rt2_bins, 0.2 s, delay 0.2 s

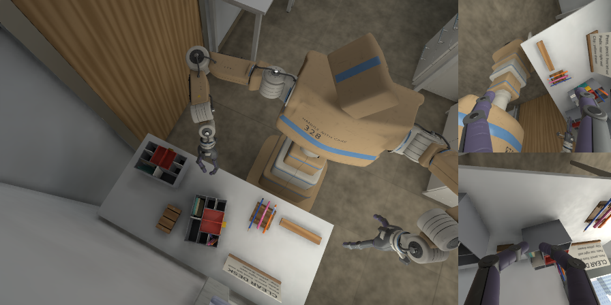R 380 -388 144, 51 23 -83, -7 97 22, 15, tips 0 -17 145, 0 15 146. L 370 211 384, -9 -27 -96, 90 -43 3, 126, tips 0 75 146, 0 -74 147. Base. Camera 592 -175 1316, -27 -14 -95, -45 89 0

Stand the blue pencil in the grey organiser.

0 119 168 119 147 134 123 217 128 128 128 128 128 128 128 128 128 128 128 128 0 128 128 128 128 128 128 128 128 128
